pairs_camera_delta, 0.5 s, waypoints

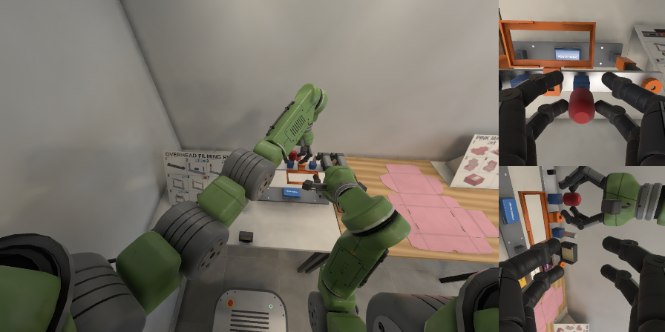R 224 7 534, 6 -35 94, 1 -94 -35, 45, tips 18 -31 147, 18 31 147, -18 31 147, -18 -30 147. L 180 -34 719, -1 65 76, -100 -6 4, 41, tips 18 29 147, 18 -28 147, -18 -23 145, -18 23 145. Base. Camera 1667, 0 -64 -77

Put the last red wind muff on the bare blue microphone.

R: position x=+0 y=+0 z=+0 rotation rx=+0.0 ry=+0.0 rz=+0.0 grip=+1 thumb thumb_x=+0 thumb_y=+1 thumb_z=+0 index index_x=+0 index_y=+0 index_z=+0 middle middle_x=+0 middle_y=+0 middle_z=+0 ring ring_x=+0 ring_y=+0 ring_z=+0 | L: position x=+0 y=-10 z=-12 rotation rx=-0.1 ry=-0.1 rz=+0.0 grip=+2 thumb thumb_x=+0 thumb_y=+1 thumb_z=+0 index index_x=+0 index_y=-1 index_z=+0 middle middle_x=+0 middle_y=-6 middle_z=+1 ring ring_x=+0 ring_y=+6 ring_z=+1 | base forward=+0 left=+0 turn_left=+0.0
